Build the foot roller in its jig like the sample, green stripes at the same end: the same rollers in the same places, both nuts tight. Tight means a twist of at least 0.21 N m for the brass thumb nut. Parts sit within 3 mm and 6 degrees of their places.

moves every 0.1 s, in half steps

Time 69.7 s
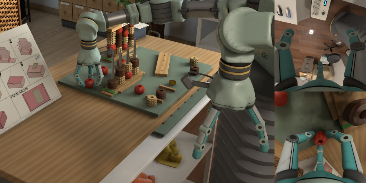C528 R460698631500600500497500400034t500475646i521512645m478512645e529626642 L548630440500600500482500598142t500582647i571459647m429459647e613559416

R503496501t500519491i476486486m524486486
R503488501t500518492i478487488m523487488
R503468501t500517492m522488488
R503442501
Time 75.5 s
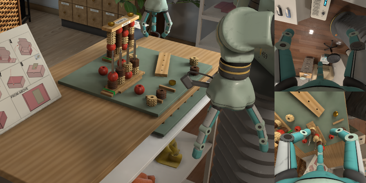C528 R525654656500600500504500400060t500462647i533519647m467519647e585607686 L547630441500600500482500598142t500582647i571459647m429459647e613558416

R617554582502504499500e637540519
R614558581502504499500e632540510
R614562580500504500500e635534502
R613566578500504500500e633530494
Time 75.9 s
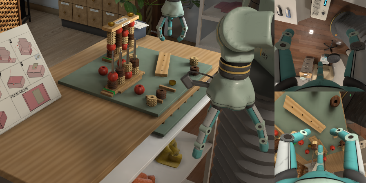C528 R542663669500600500501500400060t500462647i533519647m467519647e607613689 L548629441500600500482500598142t500582647i571459647m429459647e613559416

R612570576499504498500e630532487
R609574575500504500500
R606578574500504500500
R603582572500504500500
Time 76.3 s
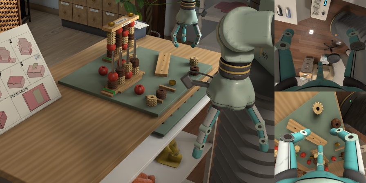C528 R559675681500600499499499400060t500462647i533519647m467519647e627618686 L548629441500600500482500598142t500582647i571459647m429459647e612559416

R592582564502504499500
R575578552e564530475
R550566533
R529550517
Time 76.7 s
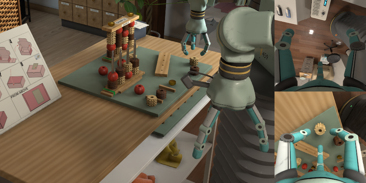C528 R569686689500600500498500400060t500462647i533519647m467519647e639622683 L548630441500600500482500598142t500582647i571459647m429459647e612559416

R514530506
R505514502
hold
hold
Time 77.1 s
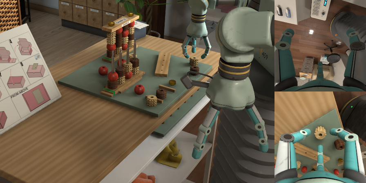C528 R570690690500600500498500400060t500462647i533519647m467519647e640624682 L547630441500600500482500598142t500582647i571459647m429459647e612559416

hold
R502520499500502500500t500504500i496498500m504498500
R502538499t500512500i489494500m510494500
R502542499t500512500i489494500m510494500
R502528499t500502499i496498499m503498499
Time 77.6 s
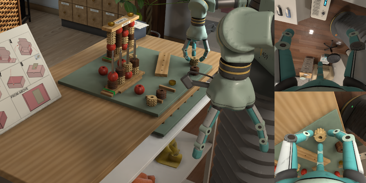C528 R570694690501600500497500400042t500472647i525514647m475515647e639626682 L548630441500600500482500598142t500582647i571459647m429459647e612559416

Rt500510497i487493495m513493495
Rt500502499i497499499m502499499
Rt500510497i489493495m511494496
Rt500517493i479487489m521488490
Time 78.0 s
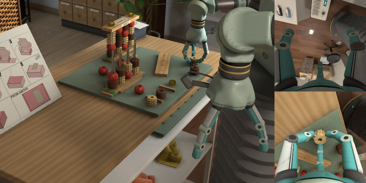C528 R570696690500600500497500400035t500474646i521513646m478513645e639626682 L548630441500600500482500598142t500582647i571459647m429459647e612559416

R502496499t500522490i473484484m527484484
R502490499i474485485m526485485
R496470497t500520491i476486486m524486486
R487450491t500519491i477486487m523487487
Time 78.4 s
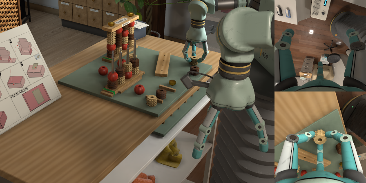C528 R570695690500600500497500400033t500475646i520512645m479512645e639626682 L547630441500600500482500598142t500582647i571459647m429459647e612559416

R461426479t500518492i478487488m523488488e468476516
R432410467i479487488m522488488e436474525
R408402454
R394402448
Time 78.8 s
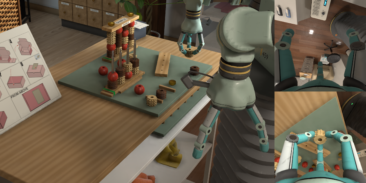C528 R562683686500600500497500400033t500475646i520512645m479512645e632622685 L548630441500600500482500598142t500582647i571459647m429459647e612559416

R386406443
R384410442
R381412441t500517493i479488489m521489489
R381416441
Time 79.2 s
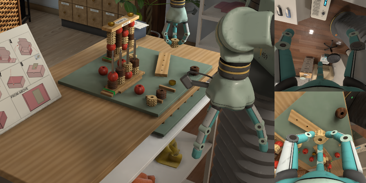C528 R544669678500600500497500400033t500475646i520512645m479512645e613615689 L547630441500600500482500598142t500582647i571459647m429459647e612559416

R380418439498502501500
R377422438i480487489
R375426437
R375432437i480488489
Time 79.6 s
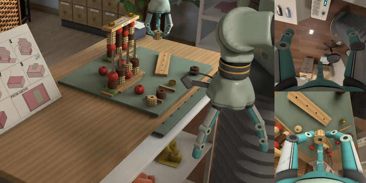C528 R525657668501600499496499400033t500475646i521512645m479512645e591609688 L547630441500600500482500598142t500582647i571459647m429459647e613559416

R381442441501500502500
R393458446e384466460
R421480459e414472467
R451498473
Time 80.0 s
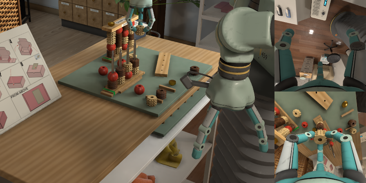C528 R507650660500600500496500400033t500475646i520512645m479512645e573604682 L547630441500600500482500598142t500582647i571459647m429459647e613559416

R478504487
R493504495
hold
hold
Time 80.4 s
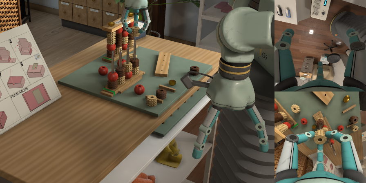C528 R504651658500600500496500400033t500475646i520512645m479512645e570604681 L548630441500600500482500598142t500582647i571459647m429459647e613559416

hold
hold
R503512496
R502526495
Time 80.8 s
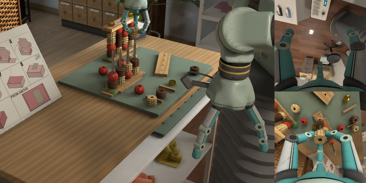C528 R504652658500600500496500400033t500475646i520512645m479512645e570604681 L547630440500600500482500598142t500582647i571459647m429459647e613559416

R503542496
R503554496
R504566498
R504578498
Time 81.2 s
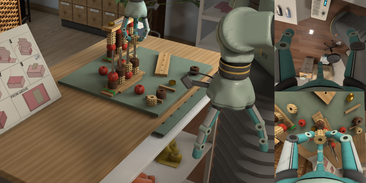C528 R504660657500600500496500400033t500475646i520512645m479512645e570606681 L548630441500600500482500598142t500582647i571459647m429459647e613559416

R504584498
R502582499
R502568499
R502550499
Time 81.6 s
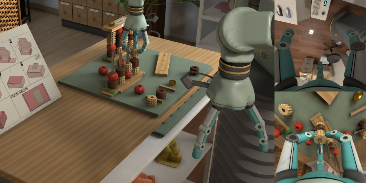C528 R504673657500600500496500400033t500475646i521512645m479512645e570609681 L547630441500600500482500598142t500582647i571459647m429459647e613559416

R502528499
hold
hold
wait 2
Rt500509497i490494496m511494496
